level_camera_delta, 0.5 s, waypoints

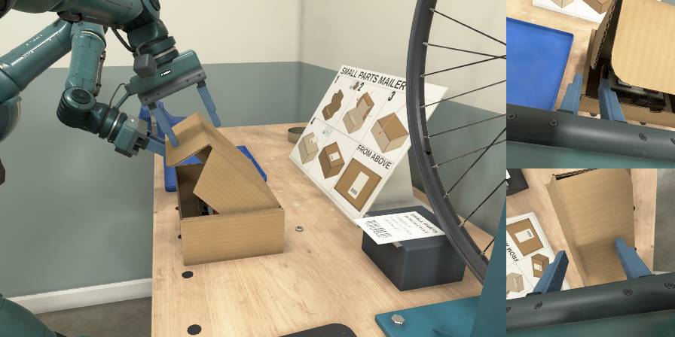R -102 170 637, 37 93 8, -90 38 -20, 68. L -167 257 769, 84 51 20, 23 0 -97, 24. Base. Camera 373, 0 36 93, 100 0 0

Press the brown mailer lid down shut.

R502501499500500499499 L501488563489502534500 B500500500
